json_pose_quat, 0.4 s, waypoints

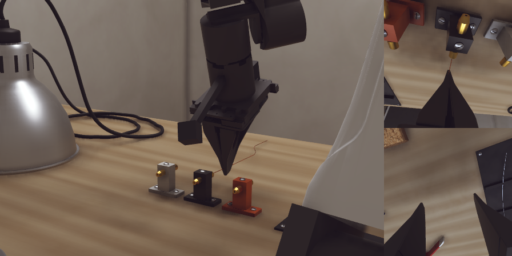R 399 -294 916, -6 0 -100, -3 100 1, 75. L 395 41 828, 35 10 -93, -17 98 4, 0. Camera -152 -405 1050, 71 66 -23, 68 -73 0
{"right": {"position": [0.399, -0.294, 0.916], "rotation": [0.028, 0.018, -0.999, -0.002], "gripper": 0.075}, "left": {"position": [0.395, 0.041, 0.828], "rotation": [0.183, -0.082, 0.979, 0.038], "gripper": 0.000}}

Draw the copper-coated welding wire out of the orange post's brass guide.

{"left": {"position": [0.389, 0.040, 0.828], "rotation": [0.182, -0.080, 0.979, 0.039]}}
